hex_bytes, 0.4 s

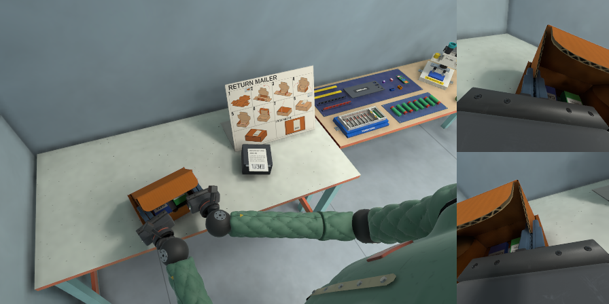R -104 907 573, -51 14 85, 86 8 50, 2. L -265 908 458, -64 14 76, 76 -8 65, 2. Base. Camera 1007, 3 78 62, 100 -4 0

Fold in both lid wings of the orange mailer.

800800800800800800D80800800800800800800FFA800800800
